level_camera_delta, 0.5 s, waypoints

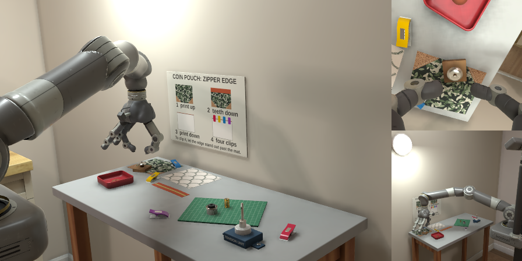R -205 412 1489, -3 100 1, -87 -3 49, 39, tips 0 -32 158, 30 125 157, 0 30 160, -30 125 157. Base. Camera 476, -1 23 97, 100 6 0

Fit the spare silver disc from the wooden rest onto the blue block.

R500541500500500500502t500499500i500500500m500500500r500500500 B500500500
